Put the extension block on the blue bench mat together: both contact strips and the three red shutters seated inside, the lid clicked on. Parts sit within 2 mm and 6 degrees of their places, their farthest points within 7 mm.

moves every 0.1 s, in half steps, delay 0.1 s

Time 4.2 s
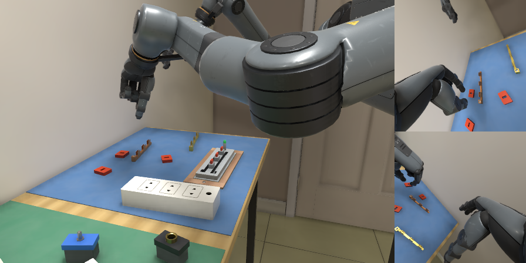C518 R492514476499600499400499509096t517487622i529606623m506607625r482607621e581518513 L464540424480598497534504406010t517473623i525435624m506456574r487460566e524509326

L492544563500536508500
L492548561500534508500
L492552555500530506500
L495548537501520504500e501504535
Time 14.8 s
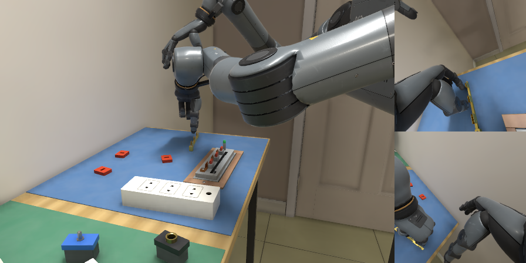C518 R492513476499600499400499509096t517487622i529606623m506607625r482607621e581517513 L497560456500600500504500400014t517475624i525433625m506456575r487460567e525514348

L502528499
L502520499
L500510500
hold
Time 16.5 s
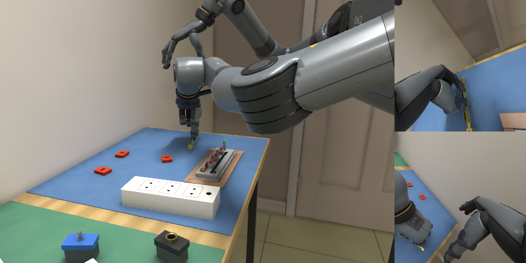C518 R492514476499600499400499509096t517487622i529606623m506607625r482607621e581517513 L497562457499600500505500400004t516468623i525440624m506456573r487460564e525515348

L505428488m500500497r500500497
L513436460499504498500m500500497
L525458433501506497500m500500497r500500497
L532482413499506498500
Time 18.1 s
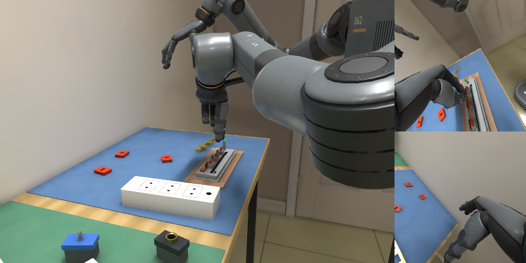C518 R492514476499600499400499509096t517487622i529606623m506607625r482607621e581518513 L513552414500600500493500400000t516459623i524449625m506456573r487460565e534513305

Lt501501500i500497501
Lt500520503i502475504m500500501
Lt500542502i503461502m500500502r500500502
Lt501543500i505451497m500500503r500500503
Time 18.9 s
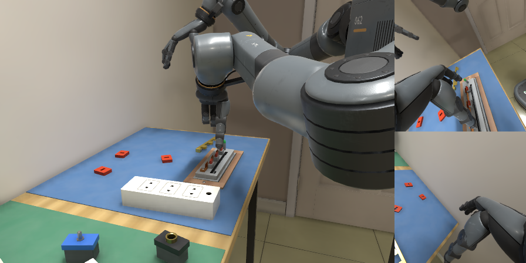C518 R492513476499600499400499509096t517487622i529606623m506607625r482607621e581518513 L513552414500600500493500400067t517511622i528399625m506456575r487460566e534513305

hold
Lt500501500
hold
Lt500493502i500501500
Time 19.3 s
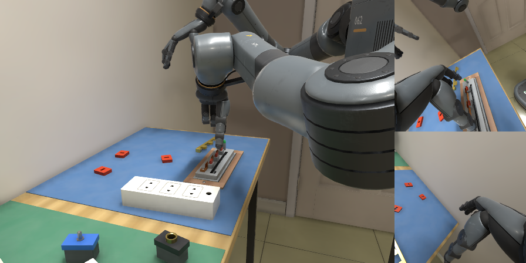C518 R492513476499600499400499509096t517487622i529606623m506607625r482607621e581518513 L513552414500600500493500400070t517513622i529397625m506456575r487460566e534513305

L500494508500492500500t500485502i499506500
L499486517500482500500t500488501i499510500
L498486526500472500500t500489498i499510499
L497492532500468500500t500490492i499509494
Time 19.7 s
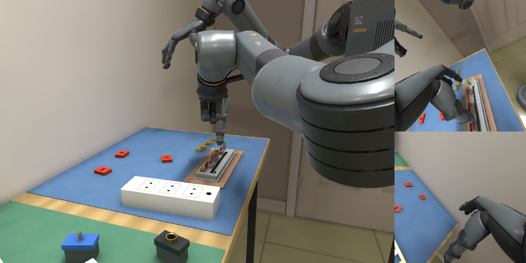C518 R492513476499600499400499509096t517487622i529606623m506607625r482607621e581518513 L513550417500600500506500400050t517499623i528408625m506456575r487460566e533513307

L496496535501466502500t500486484i499511487
L496498533501464502500t500488486i499512485
L496500533500464500500t500490491i499510489
L497500532500466500500t500492497i499510495
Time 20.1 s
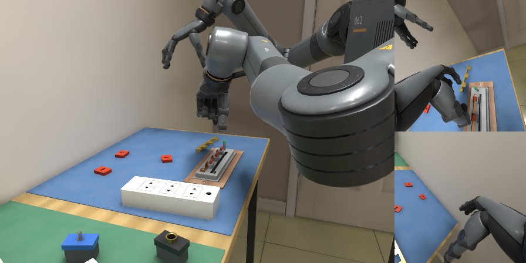C518 R492513476499600499400499509096t517487622i529606623m506607625r482607621e581518513 L512549424500600500531500405028t517484608i527423610m506456575r487460566e531517313

L497500532501466502500t500498499i500502498
L496500533501464502500i500501500
L496500533500464500500t501500500i500501500
L496500533500466500500i500504500m500500499
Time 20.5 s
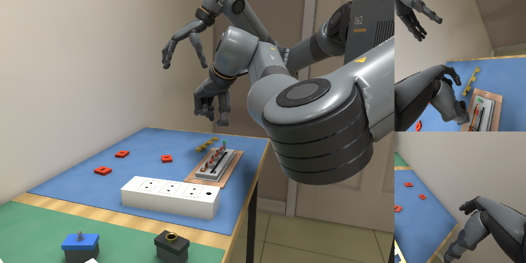C518 R492513476499600499400499509096t517487622i529606623m506607625r482607621e581518513 L511549431500600500555500416023t517481607i526427609m506456575r487460566e530521322

L498500534500466500500t500500501i500501500m500500501
L496500535500464500500t499500500i500501500m500500501
L496500533500464500500t500497499i500502499m500500499r500500499
L497500532501466502500t500497499i500501500m500500499r500500501
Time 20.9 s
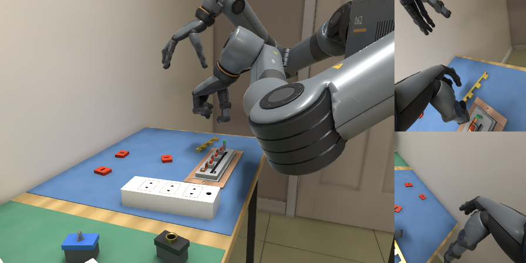C518 R492513476499600499400499509096t517487622i529606623m506607625r482607621e581518513 L510549437500600500573500431021t517480608i526429609m506456575r487460566e529522331

L497500532501466502500i500502500r500501500
L496500533500466500500t500500501i500500501m500500501r500500501
L496502533498466501500t500500501i500501500e499494559
L497508532498466501500i500499500e496484556
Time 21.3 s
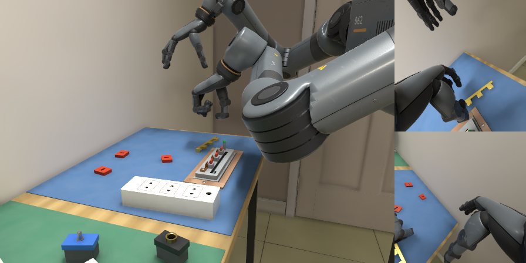C518 R492513476499600499400499509096t517487622i529606623m506607625r482607621e581518513 L509550445500600500589500455018t518478608i526430609m506456575r487460567e529523346

L498522528500470500500e495480544
L498542521500476500500e499492532
L498546513500486500500
L499542504
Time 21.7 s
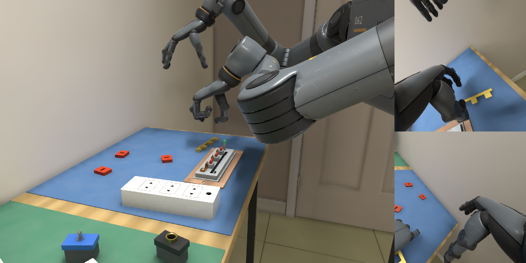C518 R492514476499600499400499509096t517487622i529606623m506607625r482607621e581518513 L509557450500600499596500472018t518478608i526430609m506456575r487460567e529522353

L500526500
hold
L500502500
hold
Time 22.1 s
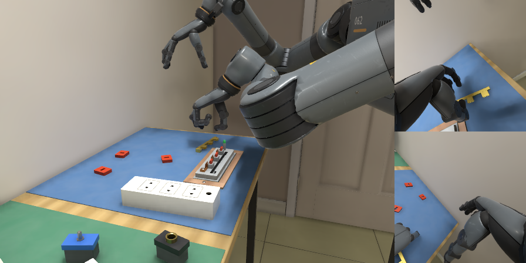C518 R492513476499600499400499509096t517487622i529606623m506607625r482607621e581518513 L509560450500600499596500472018t518478608i526429609m506456575r487460567e530523353

hold
L500512500
L499528498
L499538498503500501500
L499540498
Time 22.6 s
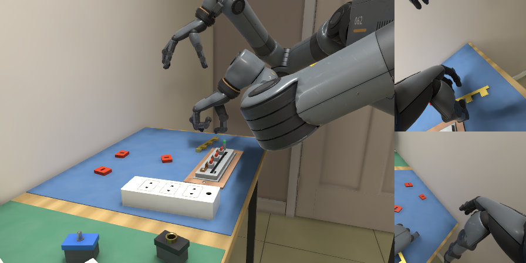C518 R492513476499600499400499509096t517487622i529606623m506607625r482607621e581518513 L509564450500600499596500472018t518478608i526429609m506456575r487460567e531525352

L500536500
L500528500
L502516499
hold
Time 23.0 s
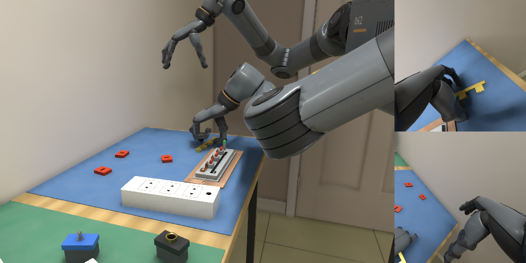C518 R492513476499600499400499509096t517487622i529606623m506607625r482607621e581518513 L509571450500600500596500472018t518478608i526429609m506456575r487460567e532527352

hold
L500500500t500498499i500501500
Lt500495499i500505500
Lt500495500
Li500505500
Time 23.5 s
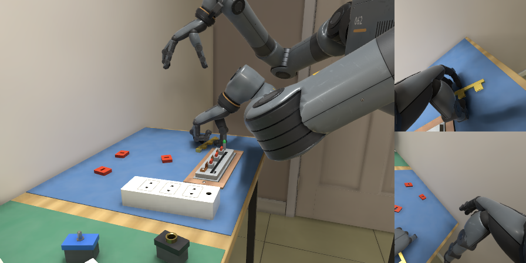C518 R492513476499600499400499509096t517487622i529606623m506607625r482607621e581518513 L509572450500600500596500472014t518475607i526432609m506456575r487460567e532527352

Li500505500
Lt500499500i500505500
Lt500498500i500505500
Lt500497500i500505500
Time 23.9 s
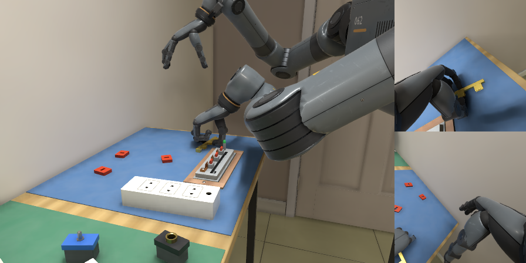C518 R492513476499600499400499509096t517487622i529606623m506607625r482607621e581518513 L509572450500600500596500472009t518473608i525437609m506456575r487460567e532527352

Lt500501500i500501500
Lt500499499i500502499m500500499r500500499
Lt501496497i500504497m500500497r500500497
Lt501494497
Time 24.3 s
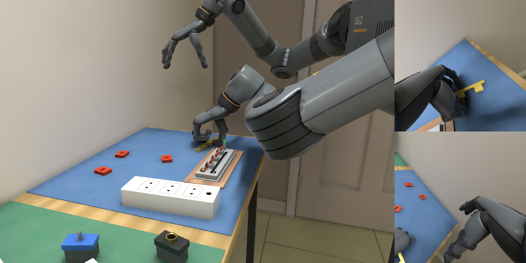C518 R492513476499600499400499509096t517487622i529606623m506607625r482607621e581518513 L509572450500600500596500472008t517472608i525440609m506456575r487460567e532527352

Lm500500497r500500497
L500490500t500495499i499506498m500500497r500500497
L500478500499498498500m500500497r500500497e492488502
L498460501m500500497r500500497
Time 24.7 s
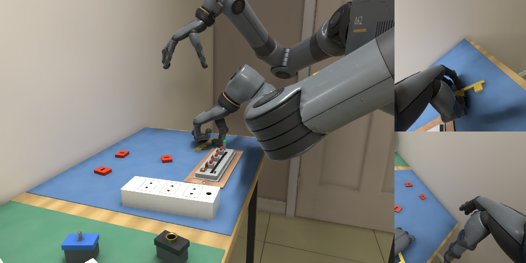C518 R492513476499600499400499509096t517487622i529606623m506607625r482607621e581518513 L509570450500600500596500472006t517470607i525440609m506456571r487460563e532526352

L500446500
L502436499t502494499i500506497m500500497r500500497
L499434498
L495438485e484474490
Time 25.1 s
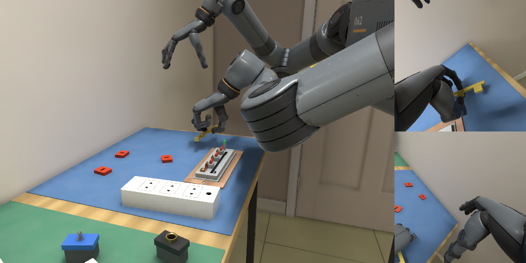C518 R492513476499600499400499509096t517487622i529606623m506607625r482607621e581518513 L509559450500600500596500473006t517470607i525440609m506456567r487460559e530522353

L489446466500498500500t501495498m500500497r500499498e475460466
L479466438500496500500e478468442
L471486415500494500500e490490419
L467498401501494497500m500499499r500499499e503504407
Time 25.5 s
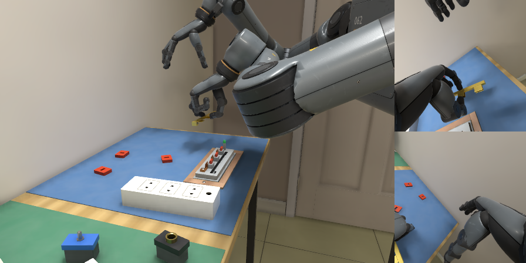C518 R492514477499600499400499509096t517487622i529606623m506607625r482607621e581518513 L505549441500600500597500474005t517470607i525440609m506456564r487459557e526517341

L467500401501494497500e510504405
L467500401500494500500e515500407
L467500401500494500500e520498410
L468500403501494497500
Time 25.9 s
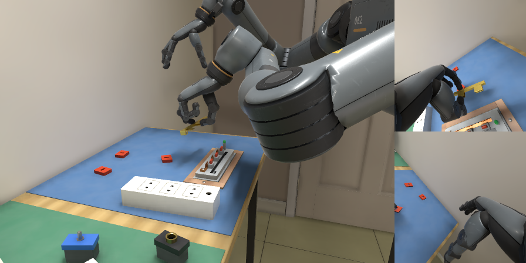C518 R492514476499600499400499509096t517487622i529606623m506607625r482607621e581518513 L498549419501600502598500479006t517470607i525440609m506455564r487458556e529517321

L467500401501494497500e537504417
L467500401500494500500
L468500403500494500500
L468500403500492500500
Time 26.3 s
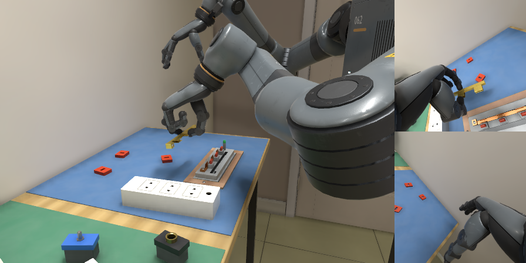C518 R492513476499600499400499509096t517487622i529606623m506607625r482607621e581517513 L491549398501600503599499483006t517470607i525440609m506455564r486458556e537517303

L468502403500492500500
L470510411500494500500
L476520424500496500500e540480448
L485530450
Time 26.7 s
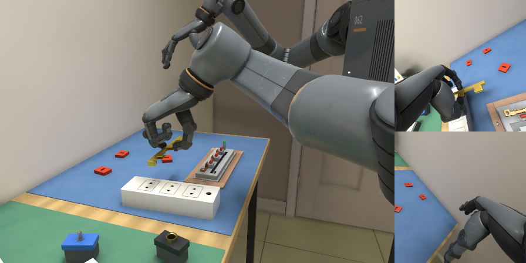C518 R492513476499600499400499509096t517487622i529606623m506607625r482607621e581518513 L484551379502600503599499487006t517470607i525440609m506455564r486458556e546513290

L493538479500498500500t502495499i500507496r500499500
L499540496
L501536502
L501524502
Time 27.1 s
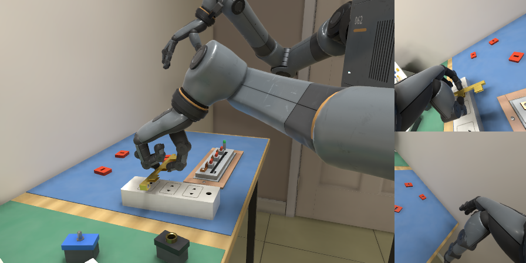C518 R492514476499600499400499509096t517487622i529606623m506607625r482607621e581518513 L483559374502600503599499488006t517470608i525440609m506455564r486457556e549515289

hold
L500500500
hold
hold
L500504500500496500500
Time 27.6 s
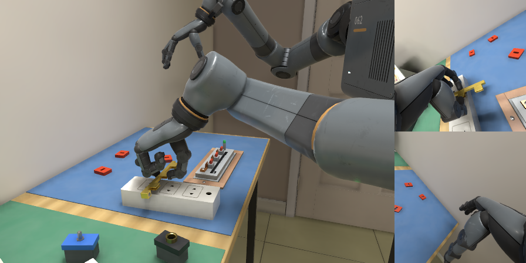C518 R492513476499600499400499509096t517487622i529606623m506607625r482607621e581518513 L483561374501600503599499489006t517471608i525440609m506455564r486457556e549516289

L500510500500492500500
L500512500
L500508500
L500504500
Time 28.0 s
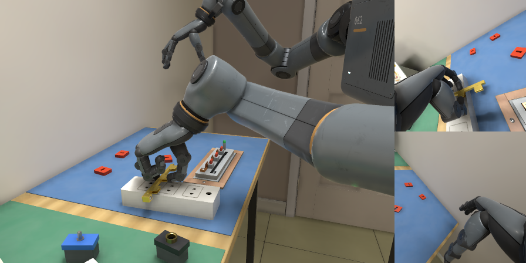C518 R492513476499600499400499509096t517487622i529606623m506607625r482607621e581518513 L483563374501600503600499492006t517471608i525440609m506455564r486457556e549518290

L502502499
hold
hold
Lt501495499i499506497
Lt501498500i500503499
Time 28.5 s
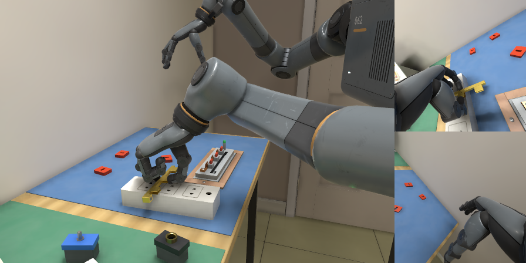C518 R492513476499600499400499509096t517487622i529606623m506607625r482607621e581518513 L483563374501600503600499492006t517471608i525440609m506455564r486457556e549518290

Lt500501500i500499500
hold
Lt500502500i500498500
Lt500503500i500498500
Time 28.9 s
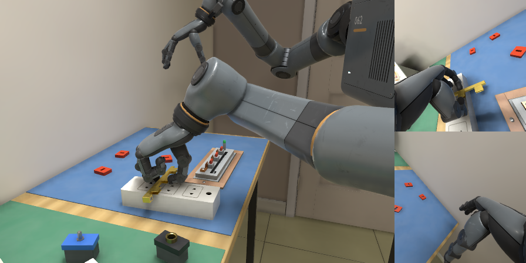C518 R492513476499600499400499509096t517487622i529606623m506607625r482607621e581518513 L483563374501600503600499492008t517472608i525439610m506455564r486457556e549518290

Lt500505500i500495500m500500501
Lt500506499i501491499m500501505r500501504
Lt500503500m500502507r500501505
Lt500501500i500496500m500501508r500501505
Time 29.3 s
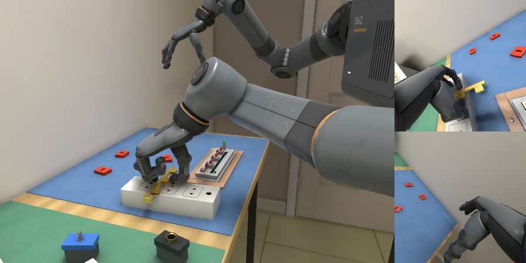C518 R492513476499600499400499509096t517487622i529606623m506607625r482607621e581518513 L483563374501600503600499492015t517477608i526434609m506455565r486457557e549518290

Li500499500m500500506r500501505
L500492500m500499504r500501505
L500482500r500501504
L500468500r500501503
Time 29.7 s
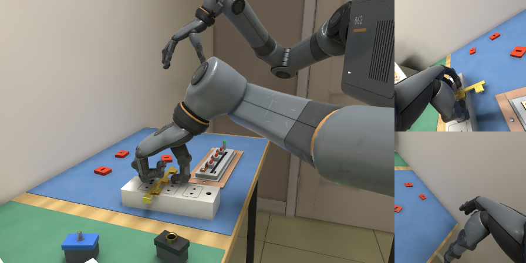C518 R492513476499600499400499509096t517487622i529606623m506607625r482607621e581518513 L483562374501600503600499492018t517478608i526430609m506456574r487459565e549517289

L500456500m500500501
L500456500
L500464500
L500478500
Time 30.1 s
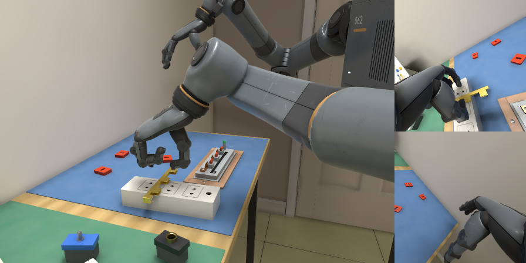C518 R492513476499600499400499509096t517487622i529606623m506607625r482607621e581518513 L483554374501600503600499492018t517478608i526430609m506456575r487460567e548514289

hold
L500498500
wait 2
Lt500501502i500497504
Lt500508510i501488512
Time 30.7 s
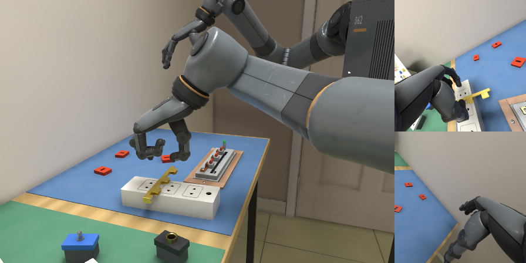C518 R492513476499600499400499509096t517487622i529606623m506607625r482607621e581518513 L483552374501600503600499492019t517478608i526429610m506456575r487460567e548514289

Lt500522515i502475515
Lt500528513i502473511
Lt500526505i502479503
Li501490499
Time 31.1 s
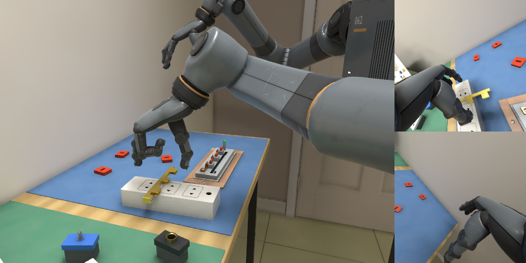C518 R492513476499600499400499509096t517487622i529606623m506607625r482607621e581518513 L483552374501600503600499492062t517505624i529398625m506456575r487460567e548514289

Lt500507498i500496499
hold
L500498500t500499500i500501500
L503486501498504501500t500493502i499508501
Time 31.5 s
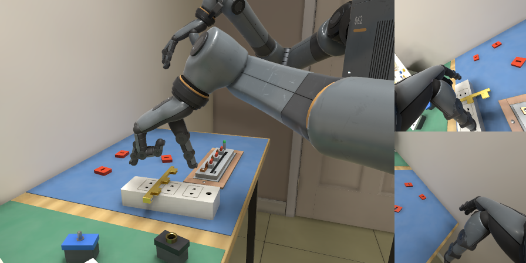C518 R492513476499600499400499509096t517487622i529606623m506607625r482607621e581518513 L483552374501600503600499492069t517512622i529396624m506456575r487460567e547514289

L503472503494512502500t500488502i499513501e492478496
L506470505490520503500t500484501i499512500
L509480508487528506500i499511500
L509488510485532507500t500491500i499511500
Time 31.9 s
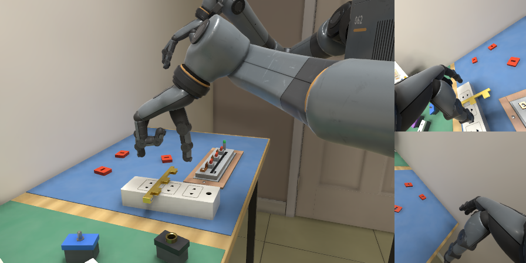C518 R492513476499600499400499509096t517487622i529606623m506607625r482607621e581518513 L484546375499600497598501478046t517496624i527411625m506456575r487460567e546509288

L509494508485532507500t500491500i499512500
L511496507486532509500t500488500i499511500
L511498509488532510500i499512500
L511500507488532510500t500492500i499507500
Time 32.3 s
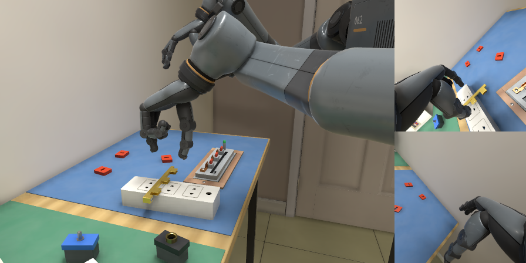C518 R492513476499600499400499509096t517487622i529606623m506607625r482607621e581518513 L486545377490599488589503455027t517484624i526425625m506456575r487460567e546507287

L511502507489530512500t500493500i500506500
L511500507489530512500t500496500i500502500
L511500507489532512500t500499499i499507499m500500499r500500499
L511500507490532514500t500499500i500502500m500500501r500499500
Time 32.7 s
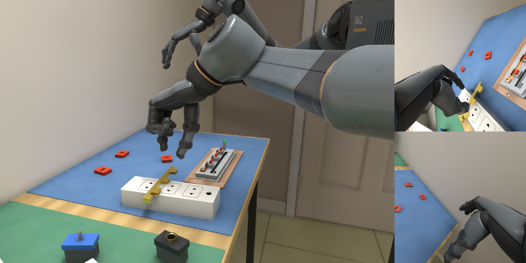C518 R492513476499600499400499509096t517487622i529606623m506607625r482607621e581518513 L487545378478596483576506435018t517479624i525431625m506456575r487460567e548505285

L513502507492532513500t500499500m500500501r500499500
L512502505492530515500t500495499i500503499m500500499r500500499
L512502505494530514500t500496500i500499500m500500499r500501500
L513500507494530514500
